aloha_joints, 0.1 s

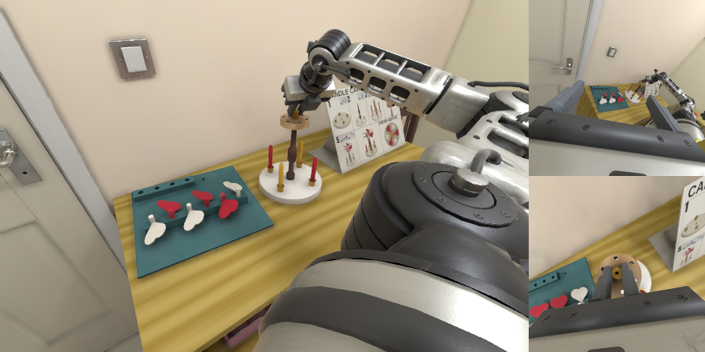R joints 95 111 -82 107 -113 71 40, 342 -635 252, 48 -44 -76, -67 -74 0, 18. L joints 62 33 12 126 -81 94 24, 344 166 500, 45 -88 -17, -86 -48 20, 110. Torso joints 417. Base. Head -58 37. Camera 86 -73 485, 43 -68 -60, -84 -54 0
[1.080, 0.577, 0.215, 2.201, -1.416, 1.649, 0.417, 1.00, 1.663, 1.931, -1.428, 1.870, -1.976, 1.246, 0.701, 0.16, 0.417, 0.000, 0.000, 0.000, -1.006, 0.638]

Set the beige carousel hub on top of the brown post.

[1.080, 0.577, 0.214, 2.200, -1.417, 1.648, 0.417, 1.00, 1.659, 1.925, -1.428, 1.864, -1.974, 1.255, 0.697, 0.25, 0.417, 0.000, 0.000, 0.000, -1.005, 0.638]
